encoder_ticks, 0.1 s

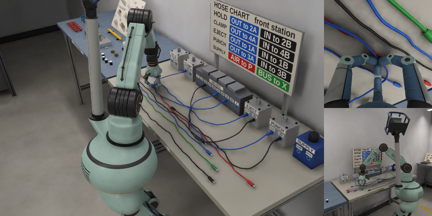R joints -51 40 96 -9 36 -35, 327 432 6, 4 5 -100, -6 100 4, 5, tips 0 -11 132, 9 5 132, -9 4 132. Torso joints 291. Base. Camera -401 -1117 1004, 37 74 -56, 88 -48 -7
1463,2504,3140,1945,2462,1649,5,0,-11,132,9,5,132,-9,4,132,291,0,0,2048

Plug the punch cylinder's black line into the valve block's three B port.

1465,2474,3153,1949,2479,1639,25,0,-20,133,18,10,133,-17,10,132,291,0,0,2048
